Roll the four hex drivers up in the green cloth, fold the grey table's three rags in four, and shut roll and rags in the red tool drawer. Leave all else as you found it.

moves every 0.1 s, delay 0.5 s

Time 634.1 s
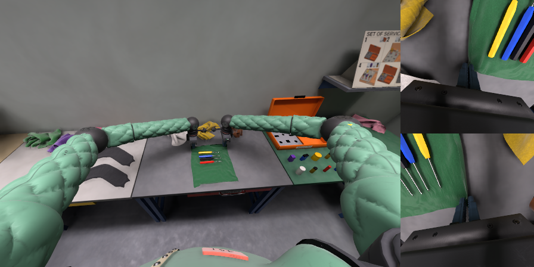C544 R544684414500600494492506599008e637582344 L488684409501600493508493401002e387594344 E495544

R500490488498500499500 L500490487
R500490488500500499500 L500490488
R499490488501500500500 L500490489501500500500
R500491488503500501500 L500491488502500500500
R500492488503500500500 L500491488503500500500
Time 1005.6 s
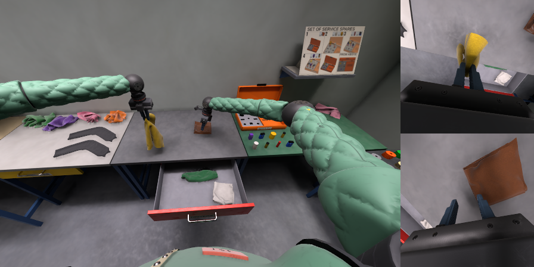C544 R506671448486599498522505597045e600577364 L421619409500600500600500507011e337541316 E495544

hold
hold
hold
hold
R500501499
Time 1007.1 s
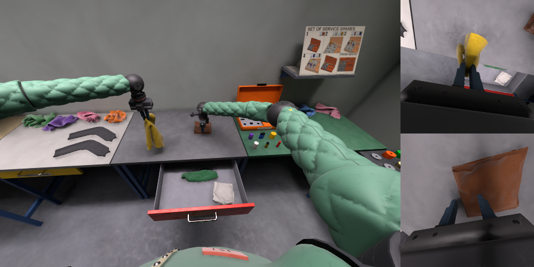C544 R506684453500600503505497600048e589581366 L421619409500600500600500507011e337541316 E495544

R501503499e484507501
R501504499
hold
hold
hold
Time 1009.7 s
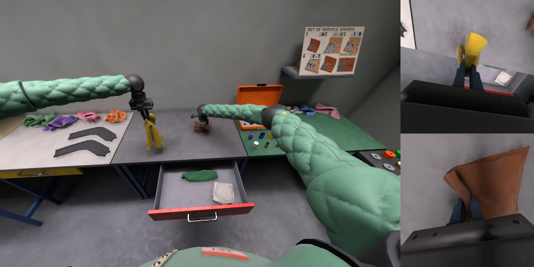C544 R506689457500600503505497600016e584584367 L421619410500600500600500507011e337541317 E495544

hold
R502505500
R502505501
hold
hold
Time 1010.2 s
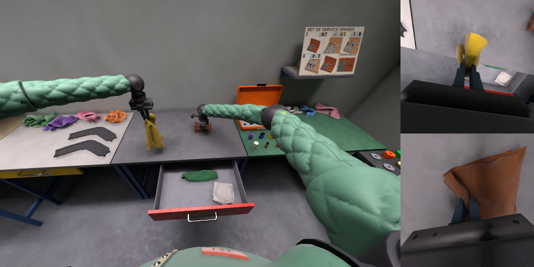C544 R506689458500600504505496600007e584584367 L421619410500600500600500507011e337541317 E495544

hold
hold
hold
hold
hold
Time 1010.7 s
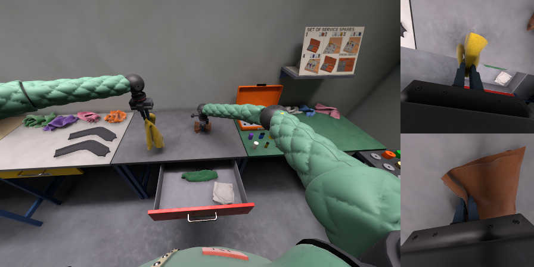C544 R506689459500600503505497600007e583584367 L421619410500600500600500507011e338542317 E495544

R502503499
R502501499
R502496498
R501491498499500500500
R501485498
R501481499499500500500
R502480499499500500500e489495503
R501482499
R501484500499500500500
R501486500
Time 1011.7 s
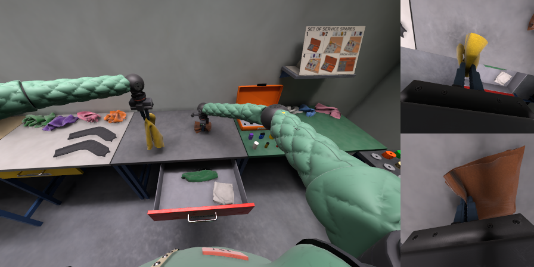C544 R506686458500600502505498600004e584583367 L421619409500600500600500507011e337541316 E495544

R501489500499500500500
R501493499
R501496499
R501497499
hold
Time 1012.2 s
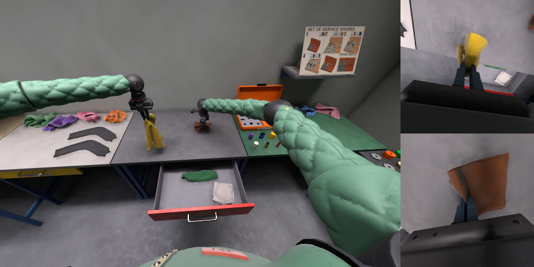C544 R506678459500600500505500600004e586578368 L421619409500600500600500507011e337541316 E495544

hold
hold
hold
hold
hold
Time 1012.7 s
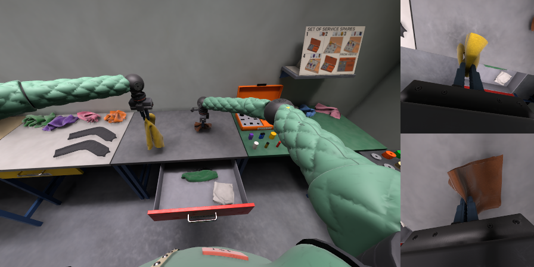C544 R506676459500600500505500600004e586577368 L421619409500600500600500507011e337541316 E495544

hold
hold
hold
hold
hold
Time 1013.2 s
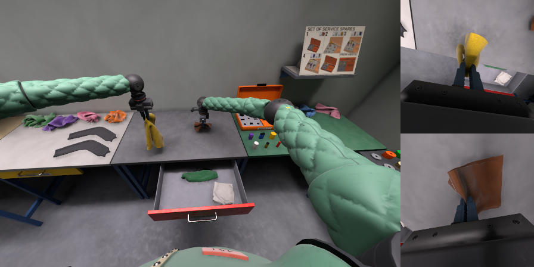C544 R506676459500600500505500600004e586578368 L421619409500600500600500507011e337541316 E495544

hold
hold
hold
R501496499
R501494499
R501489499
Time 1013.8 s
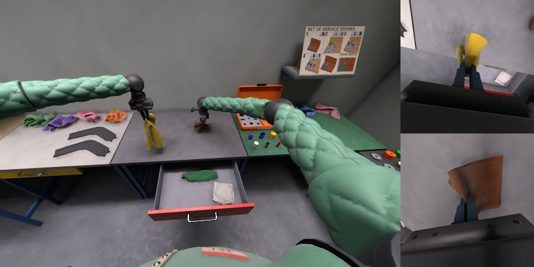C544 R506676459500600500505500600004e586578368 L421619409500600500600500507011e337541316 E495544

R501485498
R501479498500501500500
R500477498e491494503
R500474498500501500500e492492503
R501475498500501500500e492494503
R502475498500502500500e494494502
R501475496500503501500e496493502
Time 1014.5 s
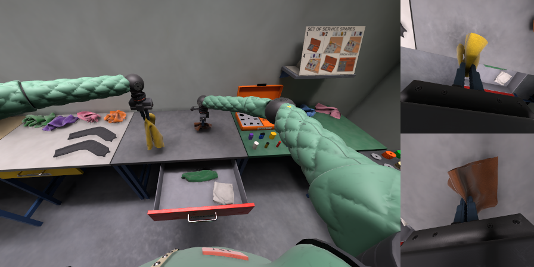C544 R506672459500600500505500600004e588575368 L421619409500600500600500507011e337541316 E495544

R501474492500505501500
R502474486499508500500
R503474481499509500500
R503476477500509500500
R503484475500510500500
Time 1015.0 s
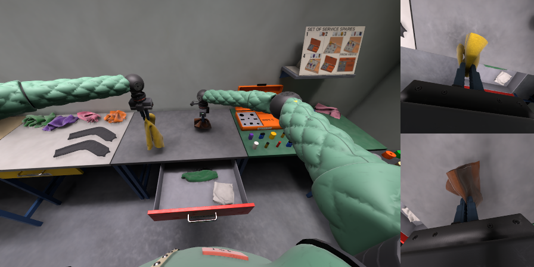C544 R506660458500600500508500600004e591567369 L421619409500600500600500507011e337541316 E495544

R503490474500511500500e506498499
R503495472499511500500e508500497
R503496471500512500500e507502498
R503499468500513500500e510504496
R503498467500513500500e510503496
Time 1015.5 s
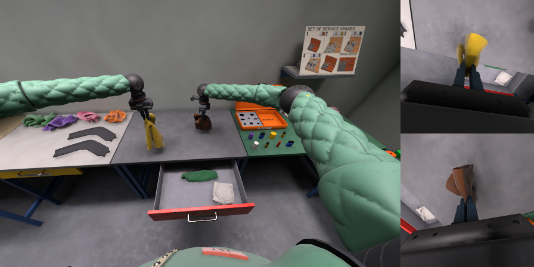C544 R506648450500600500521500598004e601561367 L421619409500600500600500507011e337541316 E495544

R503498464499513500500e511504495
R504498463499513500500e511504495
R504498462499512500500e511503495
R504498462500512500500e511503495
R504498460500513500500e512505494
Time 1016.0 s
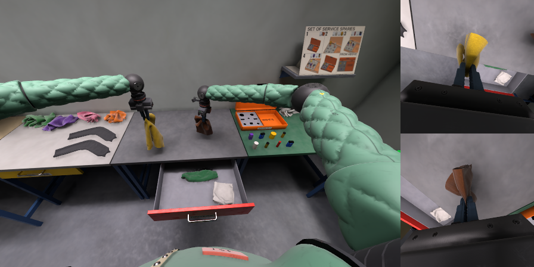C544 R507647435500600500542500591004e610559364 L421619409500600500600500507011e337541316 E495544

R504498461500513501500e512504494
R504498460499513501500
R504499460499513500500
R504498461499513500500
R504499462500513500500
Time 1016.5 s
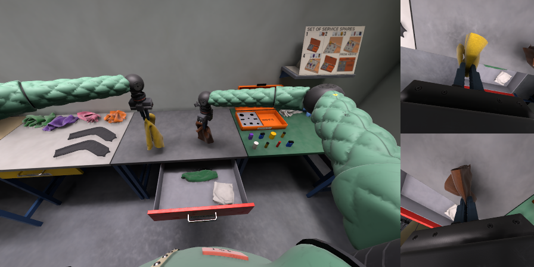C544 R509646417500600500561500579004e619559360 L421619409500600500600500507011e337541316 E495544

R504499463500513500500e508505495
R504500464500512500500e506504496
R504502463499511500500e506505496
R504506461499511500500e505508496
R504508461500511500500
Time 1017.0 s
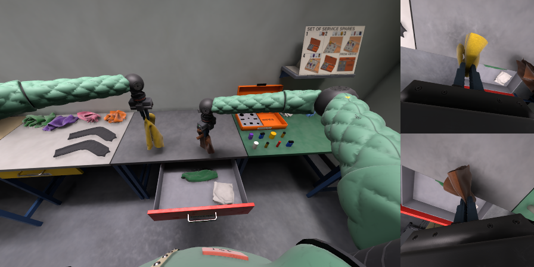C544 R510646397500600500578500563004e627560356 L421619409500600500600500507011e337541316 E495544

R504510462500511500500
R504512463499511500500
R504515463499511500500
R503515467500511500500e502513497
R503516469500511500500
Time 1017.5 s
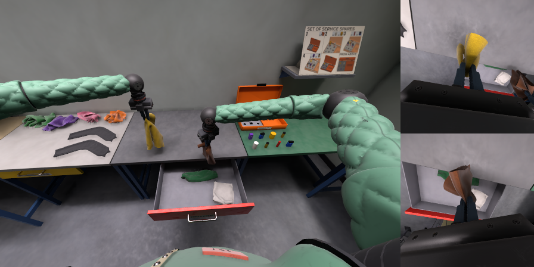C544 R512648379500600500589500545004e632562353 L421619410500600500600500507011e337541316 E495544

R503516474500511500500
R503517477500510500500
R502519481500507500500
R502520483500505500500
R502521485500503500500
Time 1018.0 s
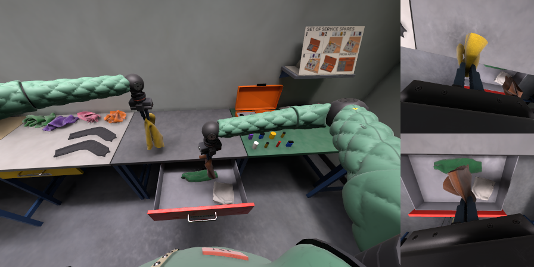C544 R513655361500600500597500526004e635569350 L421619410500600500600500507011e337541316 E495544

R501523486500503501500e497515498
R501526488500503501500
R501527489500503500500
R501524492500503500500
R501518495
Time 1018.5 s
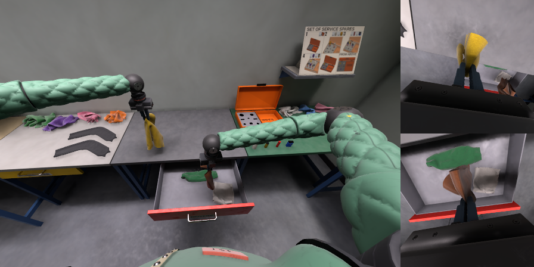C544 R514667350500600500599500512004e635577348 L421619410500600500600500507011e337541317 E495544

R501513497500501500500
R501507498500501500500
hold
R501500499
hold
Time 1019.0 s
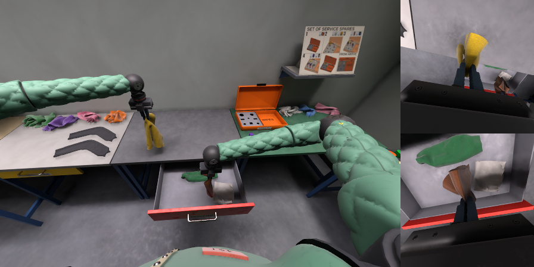C544 R514678346500600500600500508004e634585346 L421619410500600500600500507011e337541317 E495544

hold
hold
hold
hold
hold
R501501499
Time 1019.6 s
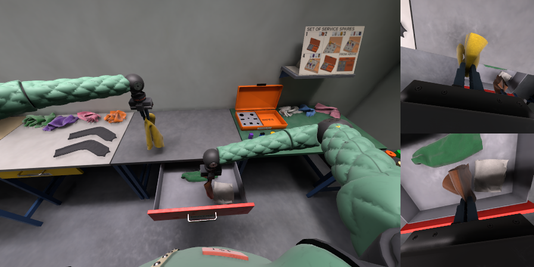C544 R514681346500600500600500507004e634586346 L421619410500600500600500507011e337541317 E495544

R502504499
R503509499e497502501
R504513499
R504516500
R504518499
R503516499501500499500
R502515499
R501513499501500498500
R500512499500500497500
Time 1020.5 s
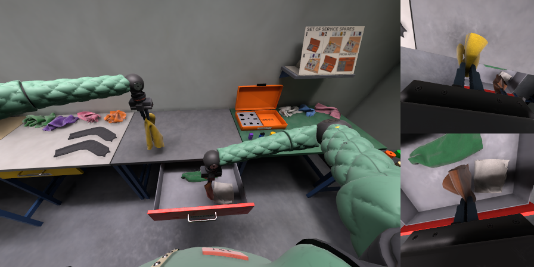C544 R515686346500600500600500507004e634588346 L421619410500600500600500507011e337542317 E495544

R498511499500500496500e484505508
R496510499500500496500
R493508499501500496500
R490507498501500496500
R487506498501500496500
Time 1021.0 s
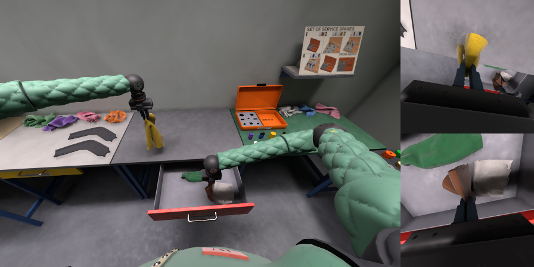C544 R516695346502600500600498507004e631593345 L421619410500600500600500507011e337541317 E495544

R486506498500500496500
R486506498500500496500
R488506499500500497500
R489507498501500497500e478506508
R489508498501500497500
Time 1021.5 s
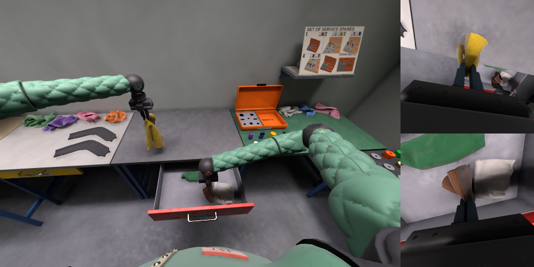C544 R512700346509600501599491507004e622596349 L421619410500600500600500507011e337542317 E495544

R489508499500500497500
R489508498500500497500
R490508499501500497500
R490509498501500497500
R491509498500500497500
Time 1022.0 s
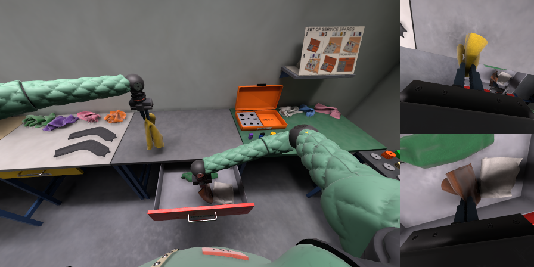C544 R506704345516599501599484507004e611600353 L421619410500600500600500507011e337541317 E495544

R493507498500500497500
R495504499
R497502499
hold
hold
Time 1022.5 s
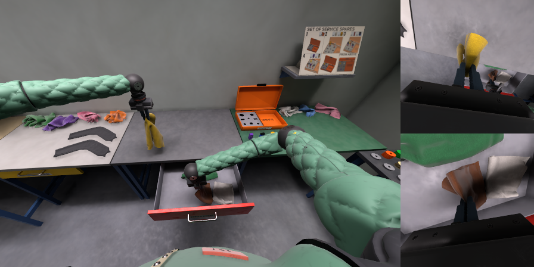C544 R500709345521598502597478507004e602604355 L421619410500600500600500507011e337541317 E495544

hold
hold
R499501500
R498503499
R495506499
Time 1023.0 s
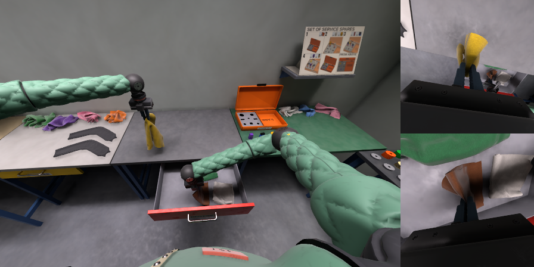C544 R498711345524597502597476507004e599606355 L421619410500600500600500507011e337541317 E495544

R494509499e486505501
R492511499
R492510498500500500500
R493511498
R494511498
R493512498500500501500
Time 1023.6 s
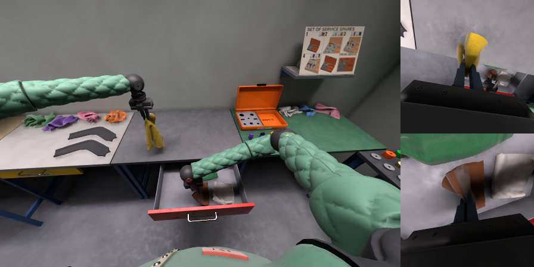C544 R496714345524597502597476507004e597607355 L421619410500600500600500507011e337541317 E495544

R493512499500500502500
R494512499
R495512499500500502500
R495513499500500504500
R495512499500500505500e498507497
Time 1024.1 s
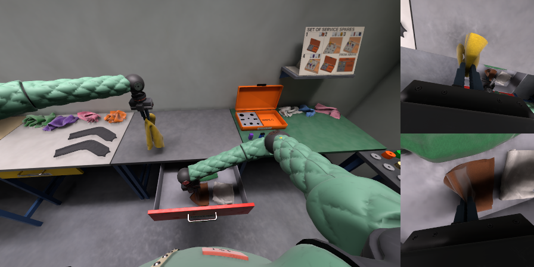C544 R492720344524597501597476507004e592611354 L421619410500600500600500507011e338541317 E495544

R496509499500500505500
R498505499
R500502499500500502500
hold
hold
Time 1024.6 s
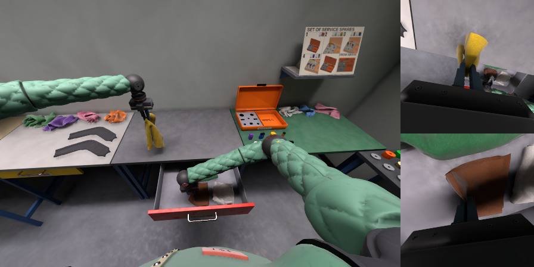C544 R489727344519598501598481507004e591616352 L421619410500600500600500507011e338541317 E495544

hold
R499498499500500501508
R496498499500500502520
R495498499500500502500
R494498499500500503518
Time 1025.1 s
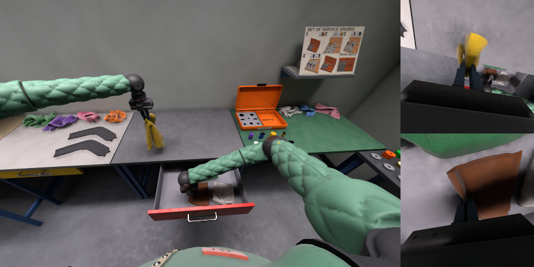C544 R488729344515599501599485507004e591616352 L421619410500600500600500507011e338541317 E495544

R494497499500500503500
R493497499500500503512
R493497499500500502500
R493498498500500502508
R493497498500500503500
R494496499500500503500
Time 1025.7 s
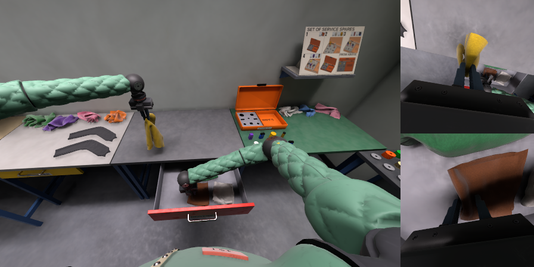C544 R485728344511599501599489507036e591617351 L421619410500600500600500507011e338541317 E495544

R496493499500500503500
R497490499e499496502
R498486499500500503500e503493503
R498481499500500505500e507492503
R500478499500500505500
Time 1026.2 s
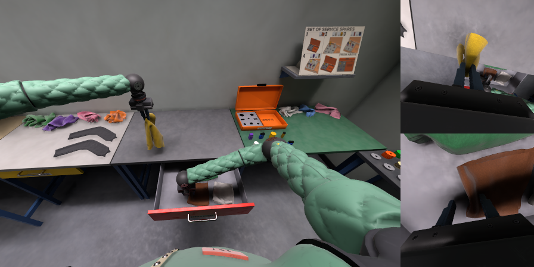C544 R481727344507600500600493507056e591618351 L421619410500600500600500507011e338541317 E495544

R501477499500500505500
R501484499
hold
hold
hold
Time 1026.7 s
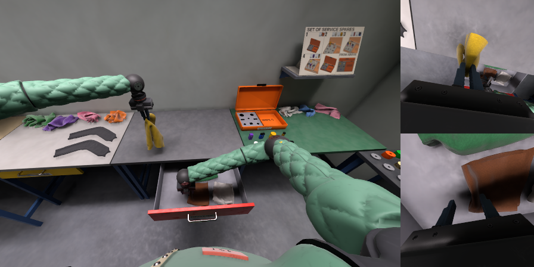C544 R480720343501600500600499507056e595614352 L421619410500600500600500507011e338541317 E495544

R503500502
R505502506
R509506512
R511509516500500499500
R511510516
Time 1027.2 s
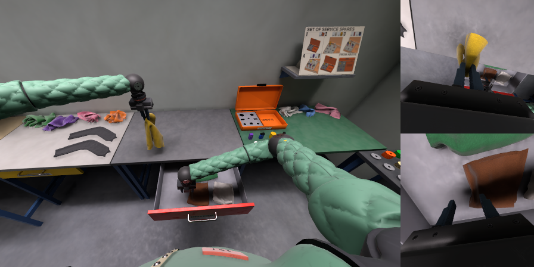C544 R480716343498600500600502507056e597613352 L421619410500600500600500507011e338541317 E495544

R508510514500500499500e496499502
R504512511
R501512510
R500513507
R500511506
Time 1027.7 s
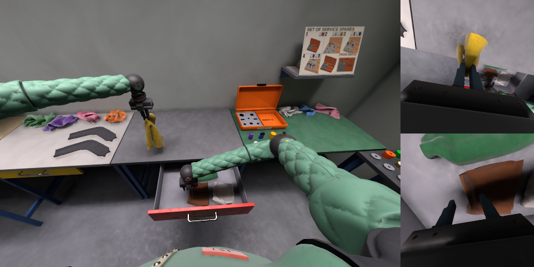C544 R483720350499600500600501507056e599613351 L421619410500600500600500507011e337541317 E495544

R500508503
R499504502
R496502500
R493501499
R491500499
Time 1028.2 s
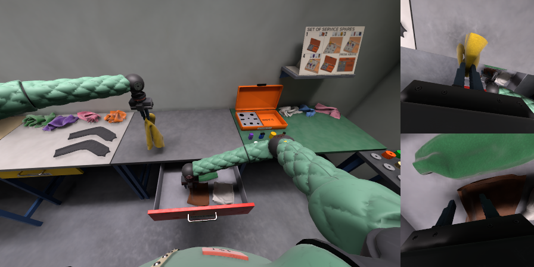C544 R484727355500600500600500507056e597614351 L421619410500600500600500507011e338541317 E495544

R490499499
R490498499e486501503
R490498499
R491498499
R492499498
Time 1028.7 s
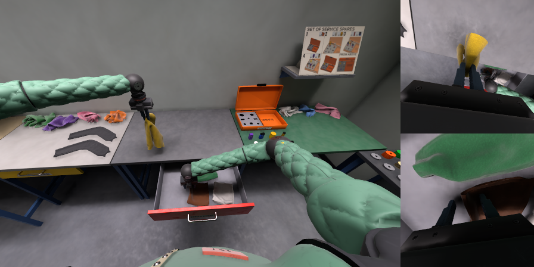C544 R481729355500600500600500507056e594616351 L421619410500600500600500507011e337541317 E495544

R491499498
R490499498
R490498498
R490498499
R488497499
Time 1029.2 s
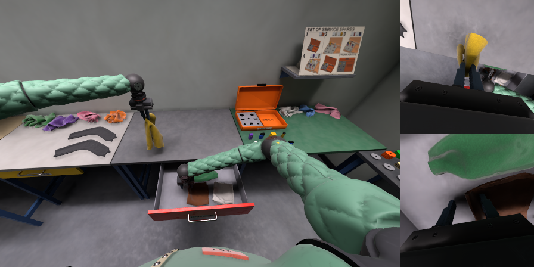C544 R476729355500600500600500507056e589617352 L421619410500600500600500507011e338541317 E495544

R486496498e483501503
R488494497
R491492496
R495488496
R496482495
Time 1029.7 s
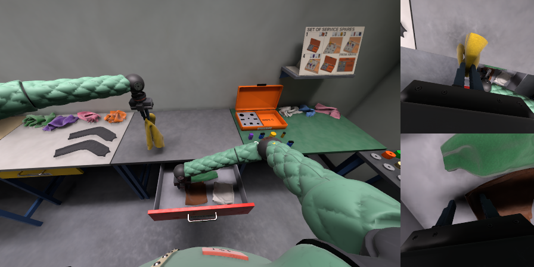C544 R471729355500600500600500507056e584618352 L421619410500600500600500507011e338541317 E495544

R499477494
R499475494e500490506
R500478495
R500484497
R501492498
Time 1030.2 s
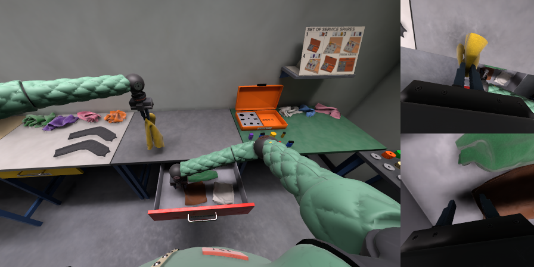C544 R466724353500600500600500507056e582617353 L421619410500600500600500507011e338541317 E495544

hold
hold
hold
hold
hold
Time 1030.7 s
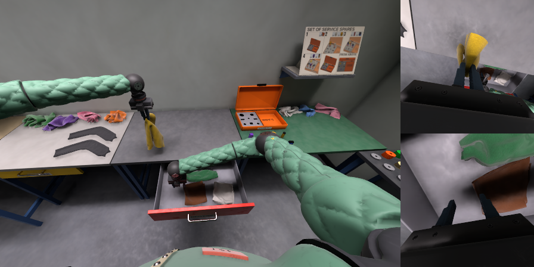C544 R465715351500600500600500507056e583613355 L421619410500600500600500507011e338541317 E495544

R501499499
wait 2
R502496498 L503498499500502500500
R504492498500499500500 L504498499500503500500e507500508
R506485498500497500500 L506499499500506500500
R508479498500496500497 L508498499500509500500
R510475498500495500500 L511499500500512500500
R511473498500495500500e509482507 L512499500500513500500
R512472499500495500500 L513500500500514500500
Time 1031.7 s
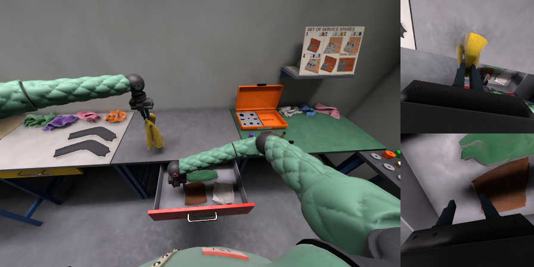C544 R466714351500600500600500507056e584612356 L422619410500600500600500505011e338541317 E495544

R512473499500494500500 L512500500500514500500
R512474499500494500500 L512500500500514500500
R512474500500494500496 L512500501501514500500
R512475500500494500500 L513500501501514500500
R513476500500493500500e509481505 L513501500500514500500e513502513
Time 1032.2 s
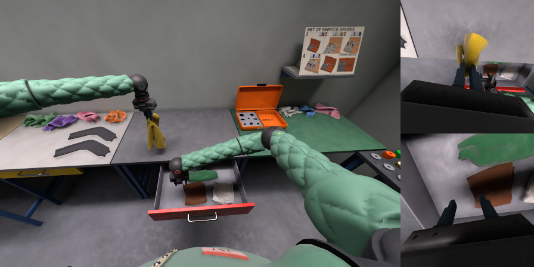C544 R471702350500600500599500515053e589605358 L426620410500600500599500485011e340541320 E495544

R513476501500491500500 L514501500500514501500
R513476503500491500497 L515501501500514501500
R514477503499491500500 L516503501500514500500
R515478504500491500500 L515503501500514500500
R514478504500490500500 L514503501500514500500
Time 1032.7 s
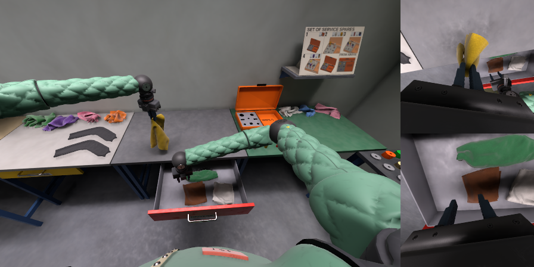C544 R477690351500600500596500526049e596596360 L432621411500600500592500460011e343542323 E495544

R513479505500490499497 L513503501500514500500
R511482506500491499500 L512503501500513500500
R510484507500491500500e506483503 L510504501501514500500e511504512
R509487508500490500500e506486502 L506504501501512500500
R507488509500489500497e504487502 L504504501500510500500
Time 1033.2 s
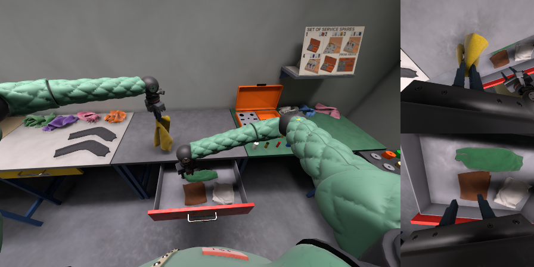C544 R483679353499600500591501542046e603586361 L439623412500600500579500439011e348543327 E495544

R505491511500488500500 L502505502500507500500
R504491516500487500500 L502506504500505500500
R504492521500486500500 L501508505500504500500
R503493522500486500496 L501507505500503500500
R503495523500486500500 L501508505501503500500
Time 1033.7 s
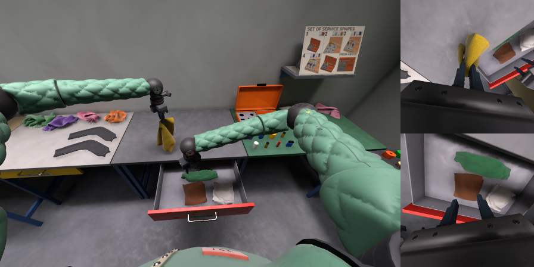C544 R487671357500600500582500558040e607578362 L443626413500600500564500423011e350544330 E495544

R501496523500486500500 L501507506501503500500
R498497522500488500500e493495504 L500507507500502500500
R495498521500490500500e489496505 L498506507500501500500
R491499520501491500500e484498506 L496507507
R487500519501491500500e482501506 L495507508
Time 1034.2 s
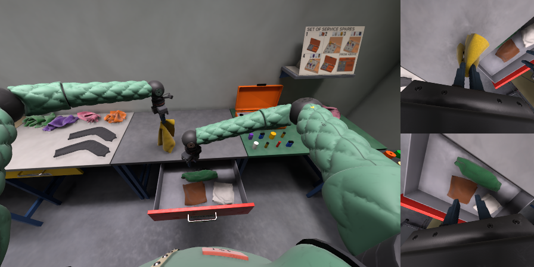C544 R489668367500600500565500576036e608572363 L443630416500600500558500418011e352546331 E495544

R483500519500491500500e477503507 L494507509
R481501518500491500500e475504507 L494507509
R480500518500491500500e473504507 L493507509
R480501517500491500497e474505506 L494507508
R482501516501492500497e476505505 L494507508
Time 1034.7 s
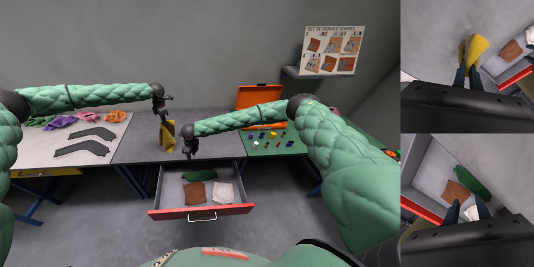C544 R485668379500600500550500587036e603569365 L441635420500600500556500417011e354549332 E495544

R482501514501493501500e477507504 L495508508
R482501513500494501497e475507504 L496509507
R480502513500494500500 L496509507
R479503512501494500500 L495509507
R479504511501494500500 L495509507
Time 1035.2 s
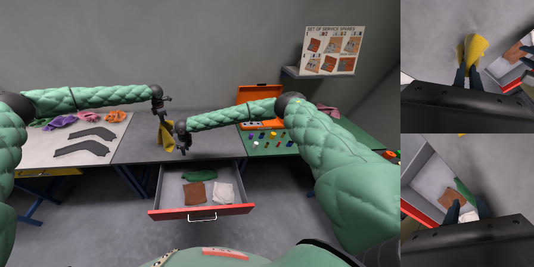C544 R475669388500600499535500593036e592570368 L437639425500600500556500417011e355551333 E495544

R481504510500494500500 L496509507
R483502508500495501500 L497508506
R488501505501497501500 L498505503
R494500502501498500500 L500502501
R498499500
